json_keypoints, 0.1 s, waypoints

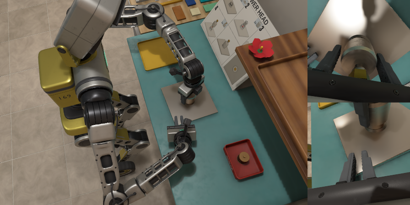R 338 -216 27, 18 83 -53, 98 -22 0, 13. L 412 -133 52, 1 0 -100, 86 51 1, 70. Base. Camera 173 -593 1034, 7 43 -90, 96 -27 -5
{"right": {"points": [315.8, -314.8, 90.5, 321.8, -212.0, 26.8, 354.2, -219.2, 26.8]}, "left": {"points": [411.5, -132.6, 172.5, 451.1, -110.2, 52.7, 373.8, -155.7, 52.2]}, "base": [0.0, 0.0, 0.000]}

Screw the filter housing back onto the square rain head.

{"right": {"points": [315.9, -314.5, 88.8, 321.5, -212.0, 24.3, 353.9, -219.2, 24.3]}, "left": {"points": [411.0, -134.1, 171.2, 418.2, -88.3, 51.8, 404.6, -177.0, 50.7]}, "base": [-0.6, -0.1, 0.000]}
